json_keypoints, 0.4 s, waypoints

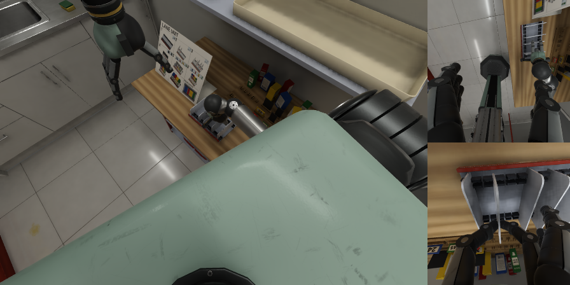R 477 -301 92, 17 -29 -94, 96 27 9, 0, tips 0 -8 145, 23 79 145, 0 7 146, -23 79 145. L 484 -39 503, 0 0 -100, 0 -100 0, 126, tips 0 76 145, 23 -74 147, 0 -74 147, -23 -74 147. Base. Head -31 66. Camera 106 -32 820, 35 -21 -91, -52 -86 0
{"right": {"points": [456.7, -265.7, 205.4, 467.0, -303.7, 91.6, 486.2, -298.3, 93.3], "thumb": [0.0, -8.4, 144.6], "index": [23.0, 78.8, 144.7], "middle": [0.0, 7.0, 146.1], "ring": [-23.0, 78.6, 144.8]}, "left": {"points": [484.5, -39.4, 622.9, 484.2, -112.3, 502.7, 484.2, 33.8, 503.0], "thumb": [0.0, 75.7, 144.9], "index": [23.0, -74.0, 146.6], "middle": [0.0, -74.0, 146.6], "ring": [-23.0, -74.0, 146.6]}, "base": [0.0, 0.0, 0.000], "head": [-0.543, 1.151]}

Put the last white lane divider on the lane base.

{"right": {"points": [457.4, -268.4, 197.4, 467.6, -306.4, 83.6, 486.8, -301.1, 85.3], "thumb": [0.0, 1.4, 140.1], "index": [23.0, 79.0, 144.7], "middle": [0.0, -7.9, 139.0], "ring": [-23.0, 78.8, 144.8]}, "left": {"points": [484.6, -39.2, 622.9, 484.5, -112.3, 502.9, 484.4, 33.8, 502.9]}}
